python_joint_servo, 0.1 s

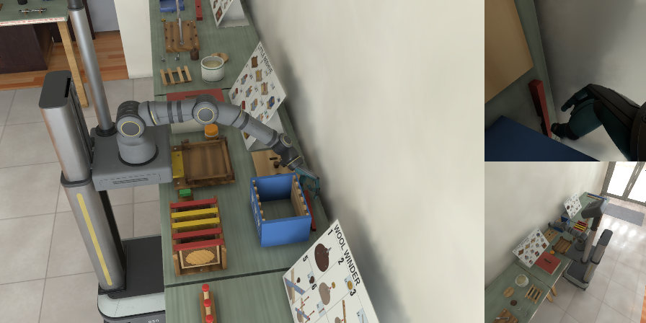R joints 4 76 -10 50 109 -35 -134, 663 -234 47, -15 -74 -66, 98 -20 0, 16, tips 13 19 104, 13 59 105, 5 36 62. Torso joints 585. Base. Camera 223 -1366 1350, 12 72 -69, 99 -17 0
arm.servo_j([0.071, 1.333, -0.182, 0.876, 1.898, -0.612, -2.341])
arm.gripper.move(0.016)
arm.move_thumb(0.013, 0.019, 0.104)
arm.move_index(0.013, 0.059, 0.105)
arm.move_middle(0.005, 0.036, 0.062)
torso.move(0.585)
base.move(0.000, 0.000, 0.000)

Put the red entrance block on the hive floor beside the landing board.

arm.servo_j([0.073, 1.341, -0.181, 0.866, 1.899, -0.613, -2.343])
arm.move_index(0.013, 0.060, 0.106)
arm.move_middle(0.005, 0.036, 0.063)
